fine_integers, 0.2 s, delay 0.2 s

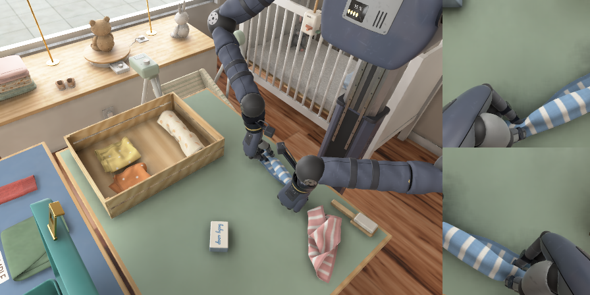R 271 -88 824, -64 32 -70, 70 -13 -70, 0, tips 16 37 125, 18 53 126, 7 45 63, -10 42 56, -22 42 51. L 312 68 824, -72 -9 -69, -69 16 70, 0, tips 14 -39 125, 16 -54 126, 7 -45 63, -10 -43 56, -22 -42 51. Base. Camera 872 328 1604, -46 -51 -72, -76 65 3
27143,-8783,82365,-18962,-14489,4435,0,1581,3739,12542,1847,5330,12633,668,4472,6284,-984,4247,5595,-2187,4168,5115,31210,6758,82354,15997,-17999,-5834,0,1410,-3916,12532,1628,-5434,12622,667,-4500,6268,-1010,-4263,5574,-2183,-4158,5097,0,0,0

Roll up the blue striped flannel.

27004,-8835,82536,-18961,-14489,4432,196,1489,3020,12442,1572,6311,12629,668,4572,7000,-982,4046,6417,-2087,3869,5616,31076,6832,82597,16002,-18001,-5840,0,1502,-3094,12433,1513,-6320,12514,667,-4400,7083,-1009,-4059,6393,-2183,-4058,5598,-11,-1,5
